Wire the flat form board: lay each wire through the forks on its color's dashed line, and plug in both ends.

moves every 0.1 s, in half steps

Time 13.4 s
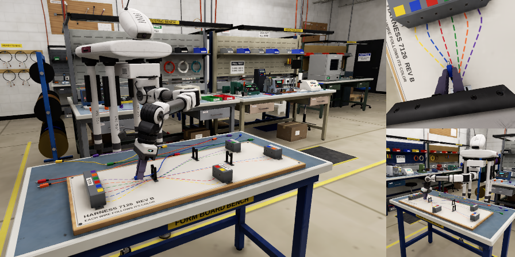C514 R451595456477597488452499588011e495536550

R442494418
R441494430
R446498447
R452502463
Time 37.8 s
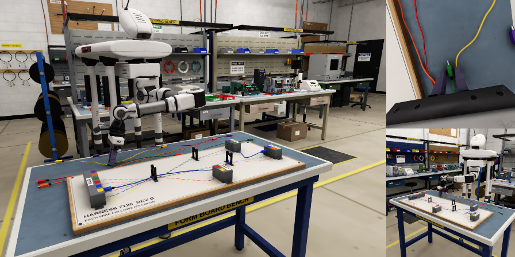C514 R408604514478597487452500588020e503537558

hold
hold
R500496498
R500472498
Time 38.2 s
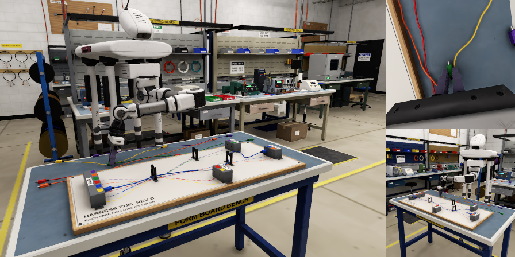C514 R408604514478597487452500588011e503537558

R502444498
R504414499
R511400493
R536412474
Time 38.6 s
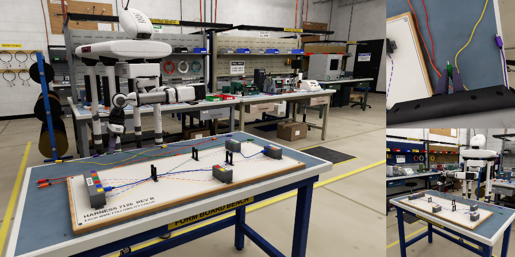C514 R409588513478597487452501587011e503529559

R562434456
R582464440
R591488433
R594502432
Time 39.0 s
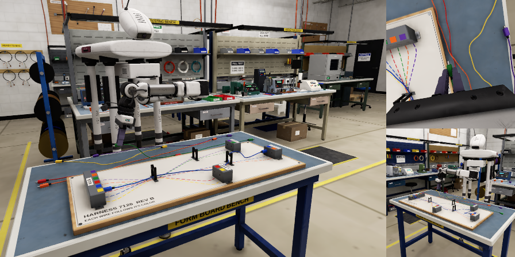C514 R425578502477597487452500588011e508527566

R594504432
R594502432
R594500432
R594502432
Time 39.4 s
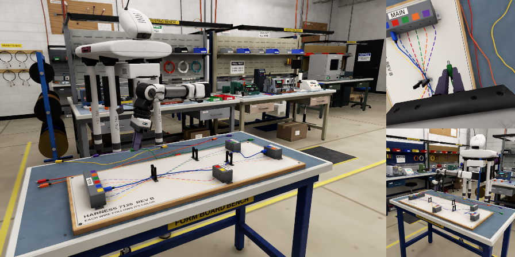C514 R444579488477597488452500588011e510530568

R592502429
R585504424
R567508422498498498500
R513518429
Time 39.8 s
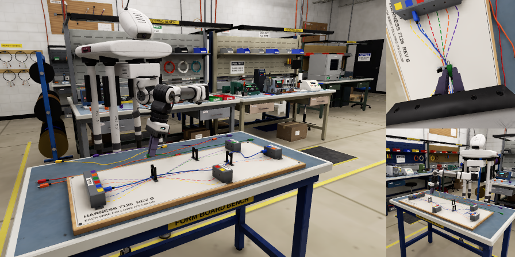C514 R461580474477596488452499588011e507532564

R463530441
R456546464
R476556485
R481556493
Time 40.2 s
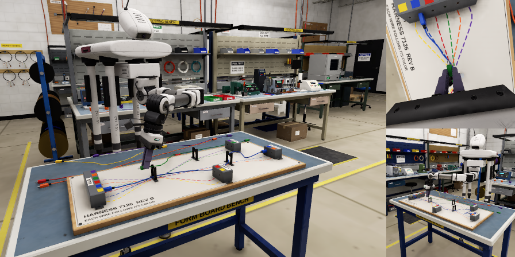C514 R456589464478597487451500587011e501536556

R465544491
R436522483
R410500476
R405492471e448502451
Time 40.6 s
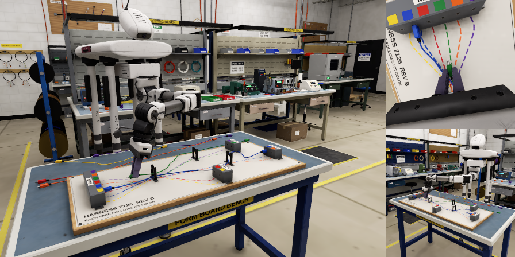C514 R447595462478597487451500587011e495538550

R415496471
R435502473
R454504478
R476502487
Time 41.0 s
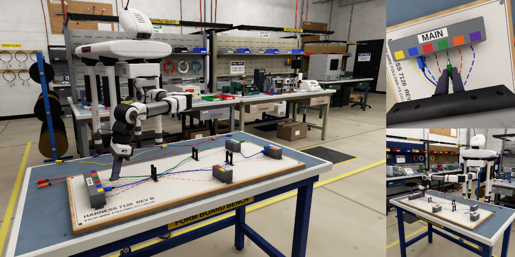C514 R430594455478597487451501587011e486538542

hold
hold
hold
hold
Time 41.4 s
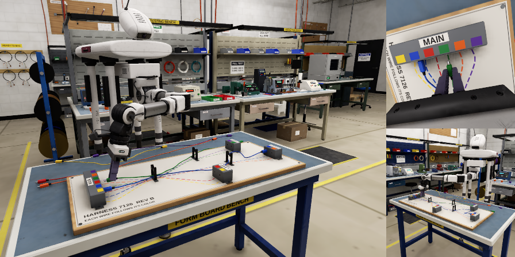C514 R429594454478597487451501587011e485538541

R491502495
R481502489
R479502487
R485500490
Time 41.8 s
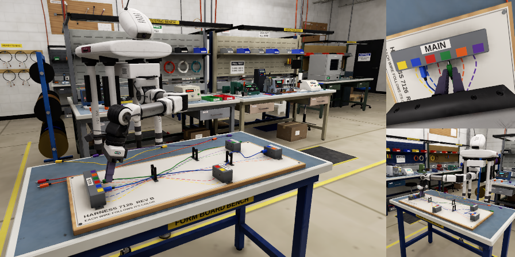C514 R426595452478597487451501587011e482539539

R487498492
R487498492
R483500492500500502500
R483500490
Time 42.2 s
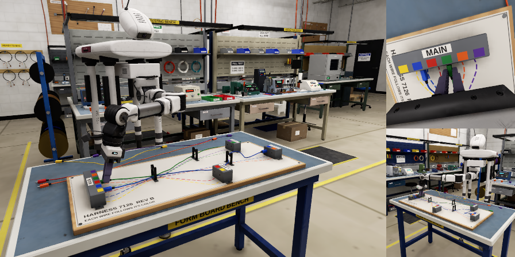C514 R424594451478597488451500587011e480538538

R485500492
hold
hold
R496500497
R504500501
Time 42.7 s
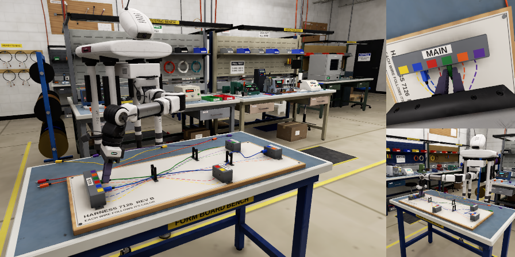C514 R424594451478597488451500587011e479538538

R504500501
hold
R502500500
hold
R502500500500500500510
hold
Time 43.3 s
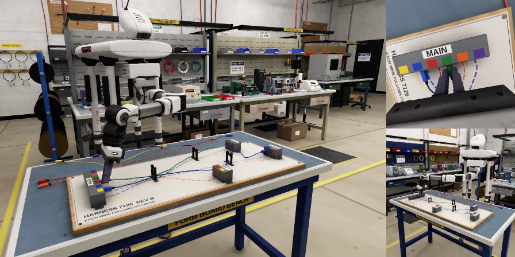C514 R424594451477596487451500587011e480539538

hold
hold
hold
hold
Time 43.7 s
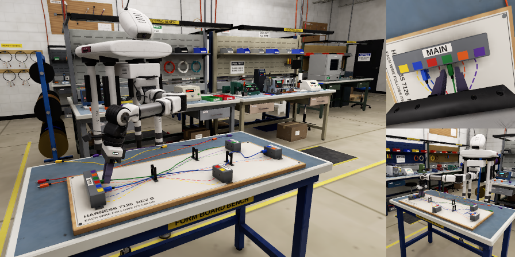C514 R424594452477597487451500587021e480539538

R500496500
R500472500
R502444502
R507420509500500498500
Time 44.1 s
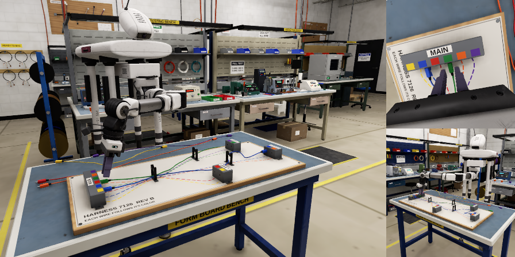C514 R424589452477597487451500587021e480536538

R518410518
R541428540503498496500
R565458561505498493500
R579484575507498491500
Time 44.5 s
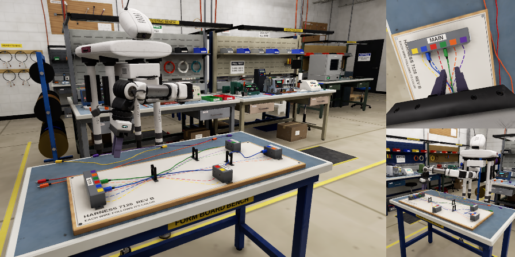C514 R434574462481598489450500587021e488528544

R582496579507498491500
R582502581507496491500
R582504581507496491500
R582504579507498491500
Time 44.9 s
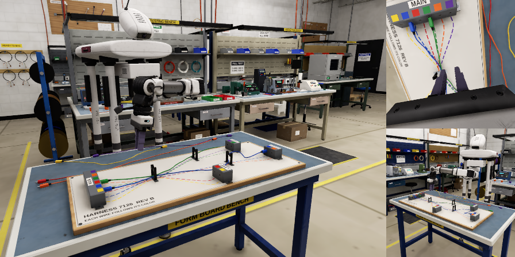C514 R451574479488599493448500586021e502525558

R582502579507498493500
R582502579507498493500
R582502581507498491500
R582502579507498491500
